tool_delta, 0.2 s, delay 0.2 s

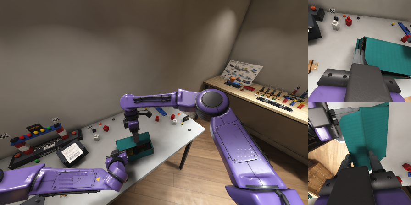R -103 489 357, 6 98 -17, -30 18 94, 55. L -208 569 321, -29 50 82, 94 -3 35, 2. Base. Camera 683, 0 58 81, 100 0 0

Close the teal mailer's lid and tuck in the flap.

R515503517499500501500 L500500500500500500498 B500500500
